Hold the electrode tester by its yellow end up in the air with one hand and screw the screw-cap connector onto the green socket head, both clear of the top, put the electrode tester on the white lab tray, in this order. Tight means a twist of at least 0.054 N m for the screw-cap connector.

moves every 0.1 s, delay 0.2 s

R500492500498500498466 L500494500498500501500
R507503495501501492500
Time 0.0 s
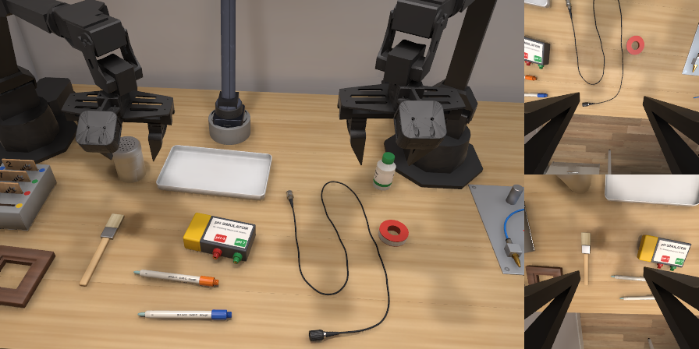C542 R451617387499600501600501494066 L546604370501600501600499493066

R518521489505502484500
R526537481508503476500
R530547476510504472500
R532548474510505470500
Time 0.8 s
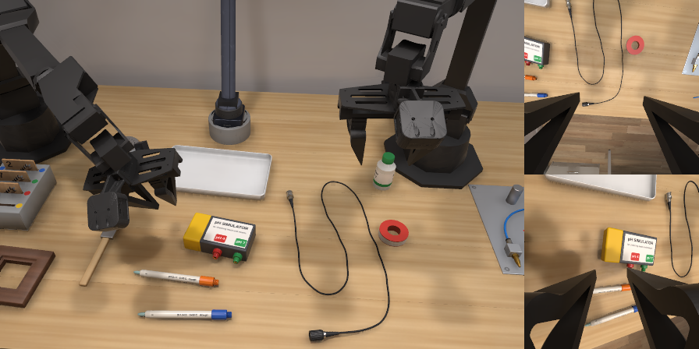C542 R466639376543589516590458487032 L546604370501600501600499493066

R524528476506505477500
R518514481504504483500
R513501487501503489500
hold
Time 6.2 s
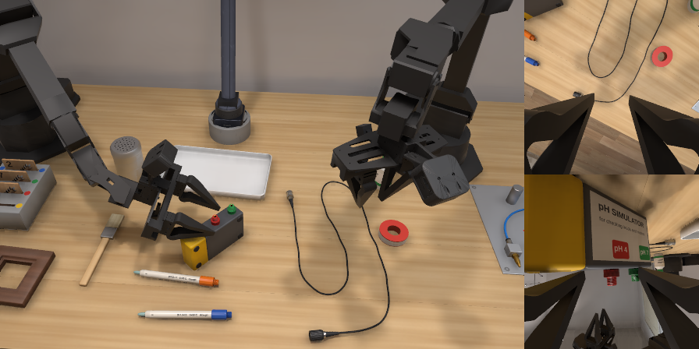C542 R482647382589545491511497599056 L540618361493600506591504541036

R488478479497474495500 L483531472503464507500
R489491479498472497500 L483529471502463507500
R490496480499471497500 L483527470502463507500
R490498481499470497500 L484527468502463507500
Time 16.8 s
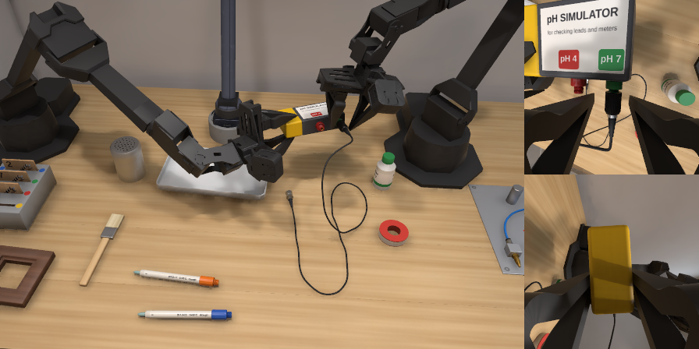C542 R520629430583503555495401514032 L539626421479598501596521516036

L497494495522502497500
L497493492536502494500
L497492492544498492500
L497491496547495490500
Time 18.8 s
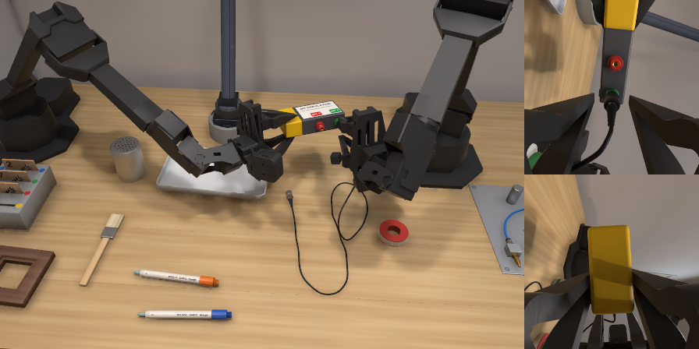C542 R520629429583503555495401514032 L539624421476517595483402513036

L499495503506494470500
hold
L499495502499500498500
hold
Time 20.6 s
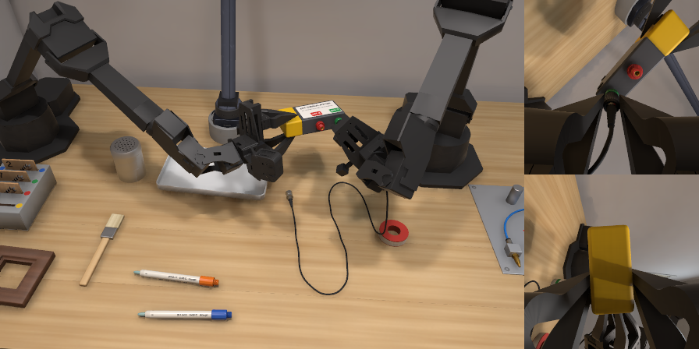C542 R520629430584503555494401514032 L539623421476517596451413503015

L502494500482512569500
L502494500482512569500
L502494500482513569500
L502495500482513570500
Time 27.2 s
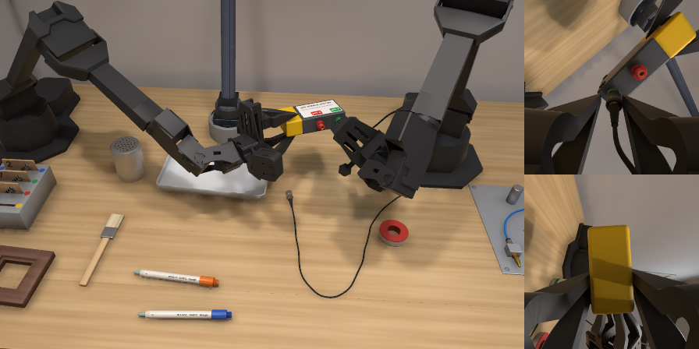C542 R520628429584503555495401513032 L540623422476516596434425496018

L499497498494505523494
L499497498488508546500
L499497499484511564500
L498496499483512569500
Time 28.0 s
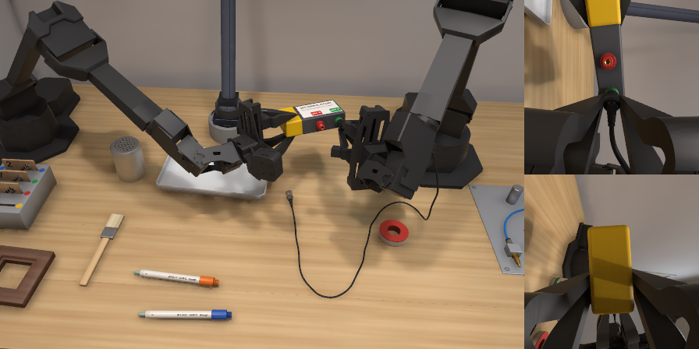C542 R520628429584503554494401514032 L540623421476516596532408523015

L498496499483512570500
L498496499483512570500
L499496498483512570500
L499496498483512570500
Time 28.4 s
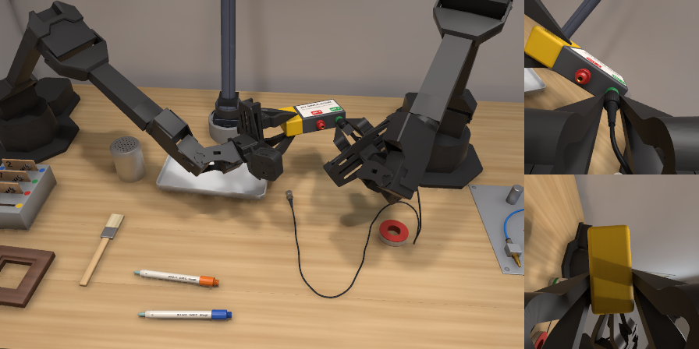C542 R520628429584502554494401514032 L539623421476516596590467528015

L500496498483512570500
L500496498483512570500
L501496498482512569500
L501496498482512569500
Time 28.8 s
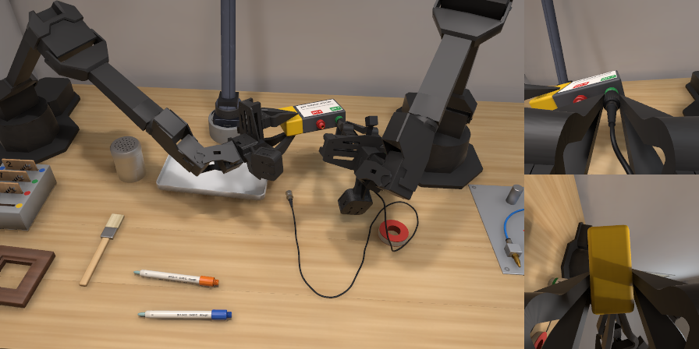C542 R520628429584502554494401514032 L539623421476516596590540516015

L501497498482512569500
L501497498482512569500
L502497498482512569500
L502498498482512569500
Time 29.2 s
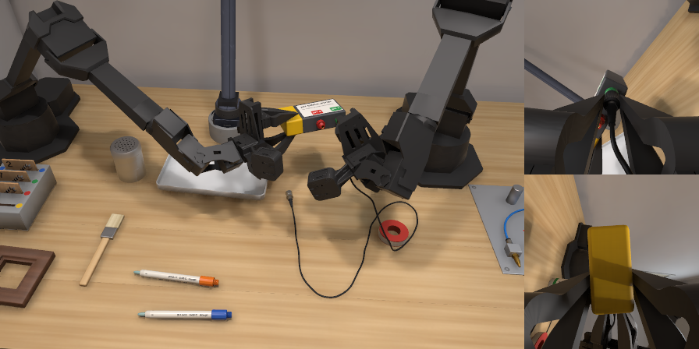C542 R520628429584503554494401514032 L539623421476516596531595492015

L502498498482512570500
L502498498482512566500
L502498498487508546500
L502498498493504524500
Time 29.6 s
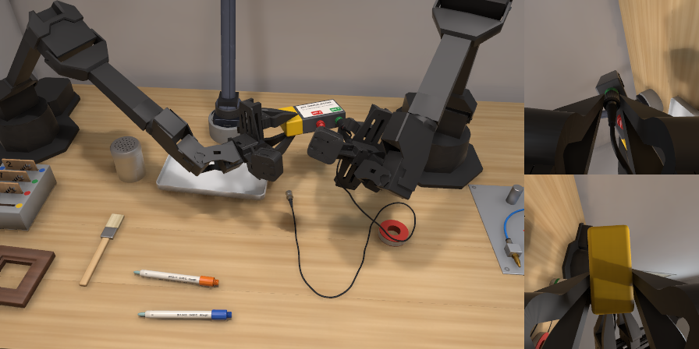C542 R520628429584503554495401513032 L539623421476516596450583474015

hold
hold
hold
hold
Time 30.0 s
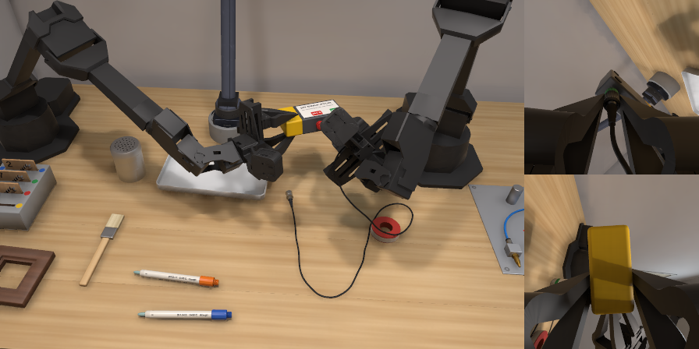C542 R520628429584503554495401513032 L539623421476516596427562472015

hold
L502498498498500501511
hold
L501497499499500501500
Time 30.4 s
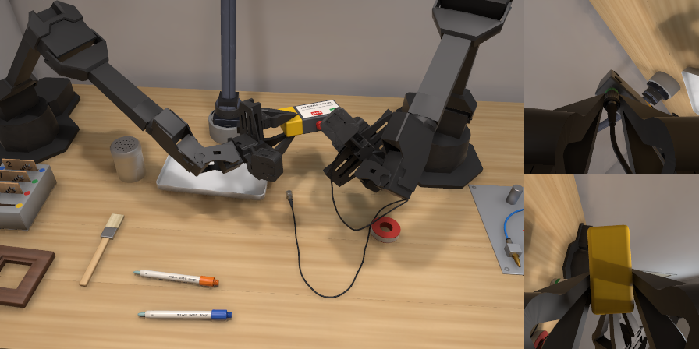C542 R520628429584503554495401514032 L539623421477516596427562472021

hold
L500497499500500498500
L500496499505496478500
L499496499510493456500
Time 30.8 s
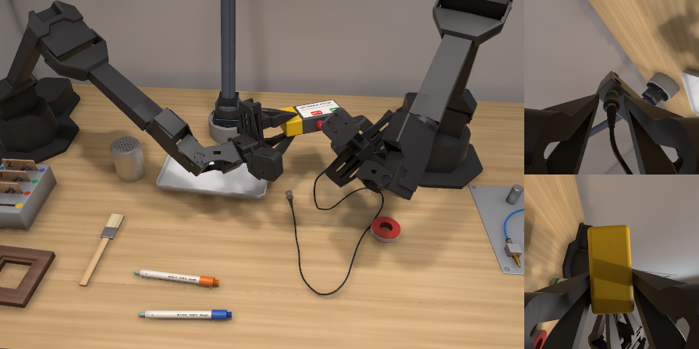C542 R520628429584503554495401514032 L539623421477516596427562472026

L499496499514490440500
L499496499515489435500
L499496499515489433500
L499496499516489433500
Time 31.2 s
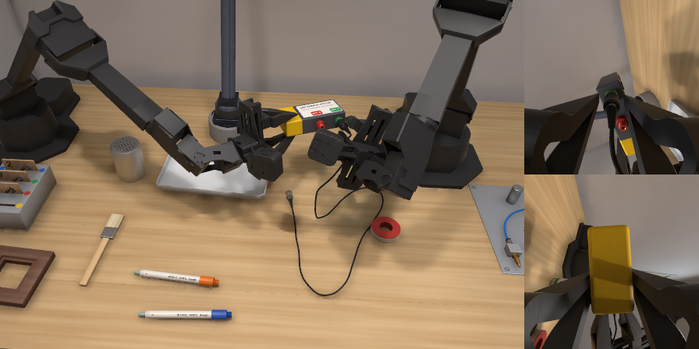C542 R520628429584503554495401514032 L539623421477516596482596479026

L500496499516489433500
L500496499516489433500
L500496499516489433500
L500496499515489433500
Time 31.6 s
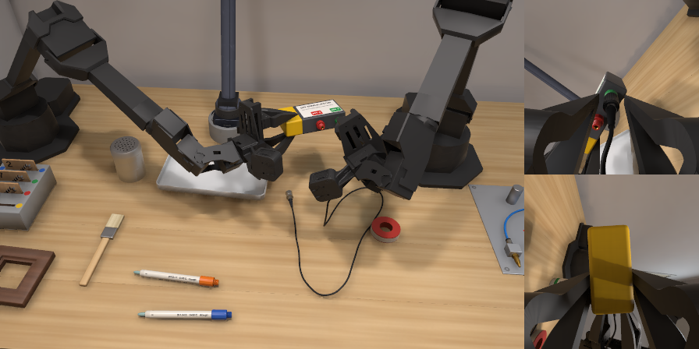C542 R520628429584503554495401514032 L539623421477516596552585499026

L499496499515489433500
L499497499515489433500
L499497499516488433500
L499497499516488433500
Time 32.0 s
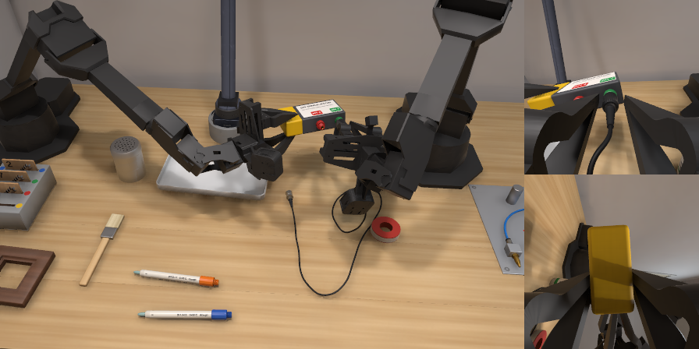C542 R520628429584503554495401514032 L539623421477516596596517520026

L499497499516488433500
L499497499516488433500
L499497499516488433500
L499497499516488433500
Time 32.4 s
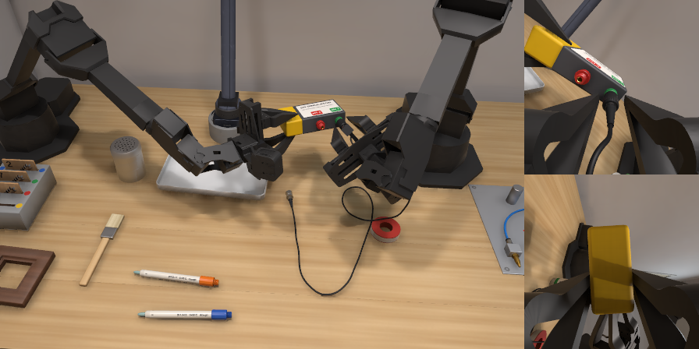C542 R520628429584503554495401514032 L539623421477516596566430527026

L499497499516488433500
L499497499516488433500
L499497499516488432500
L498497498515489436500
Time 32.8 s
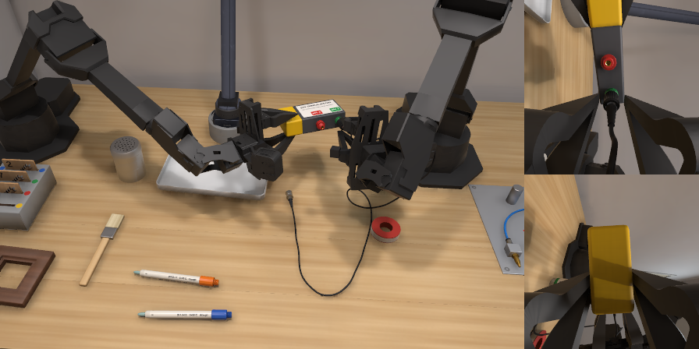C542 R520628429584503554495401514032 L539623421477516596489402513026

L498497498510492455500
hold
hold
hold
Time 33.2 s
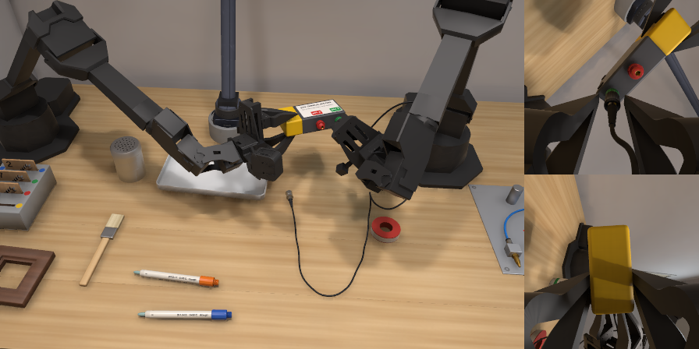C542 R520628429584503554495401514032 L539623421477516596434425496026

hold
hold
hold
hold
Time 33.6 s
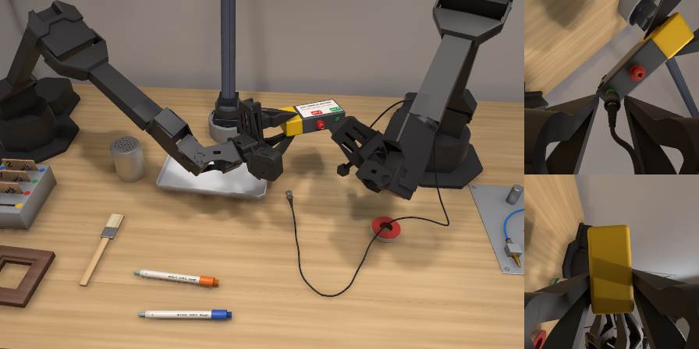C542 R520628429584503554495401514032 L539623421477516596434425496026

hold
hold
hold
L499497499499499500486
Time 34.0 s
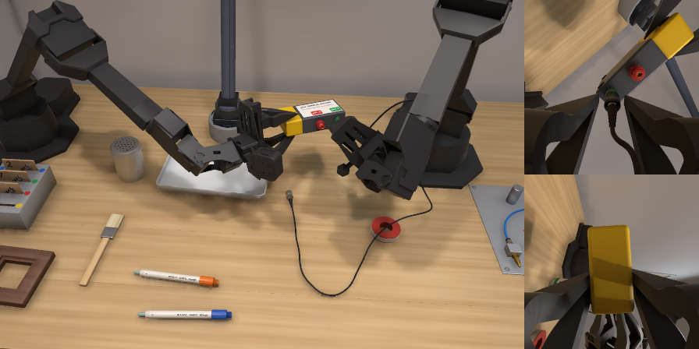C542 R520628429584503554494401514032 L539623421477516596434425496026

hold
hold
L499497499
L499497499499500501494
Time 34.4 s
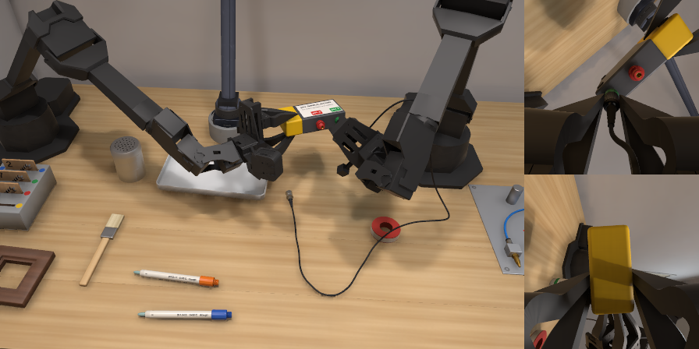C542 R520628429584503554495401514032 L539622421477516596433425496015

hold
L499497499498500505500
L499497499493504524505
L500497499488507546500
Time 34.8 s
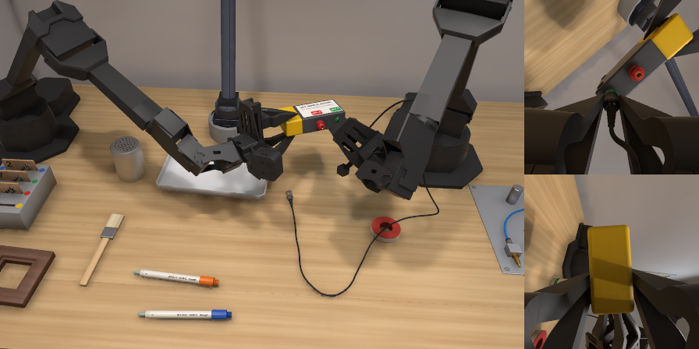C542 R520628429584503554495401514032 L539622421477516596434425496015

L500497499484510562500
L500497499483511568500
L500497499482511569500
L500497499482511569500
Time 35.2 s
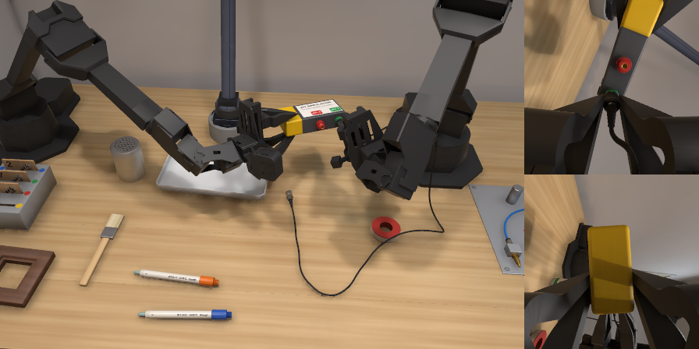C542 R520628429584503554495401514032 L539623421477516596491401514015

L500498499483512569500
L500498499483512569500
L500498499483512569500
L500498499483512569500
